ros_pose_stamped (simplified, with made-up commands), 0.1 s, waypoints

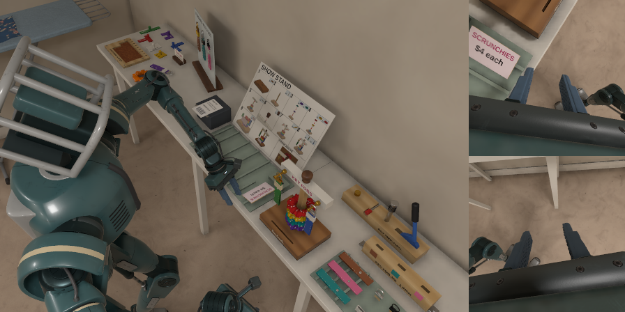R 424 -182 873, 37 35 -86, 66 -75 -1, 50. L 425 192 872, 38 -32 -87, -65 -76 0, 43. Base. Camera 351 -619 1932, 7 69 -72, 99 -10 -1
right_pose: {position: {x: 0.4237, y: -0.1816, z: 0.8727}, orientation: {x: -0.902, y: -0.341, z: -0.245, w: 0.099}}
right_gripper: {position: 0.0500}
left_pose: {position: {x: 0.4251, y: 0.1916, z: 0.8722}, orientation: {x: 0.906, y: -0.335, z: 0.242, w: 0.090}}
left_gripper: {position: 0.0426}
base: {forward: 0.0000, left: 0.0000, turn_left: 0.000}

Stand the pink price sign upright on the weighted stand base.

right_pose: {position: {x: 0.4245, y: -0.1818, z: 0.8727}, orientation: {x: -0.904, y: -0.338, z: -0.243, w: 0.099}}
left_pose: {position: {x: 0.4251, y: 0.1917, z: 0.8721}, orientation: {x: 0.907, y: -0.333, z: 0.243, w: 0.086}}
base: {forward: 0.0076, left: 0.0192, turn_left: 0.077}
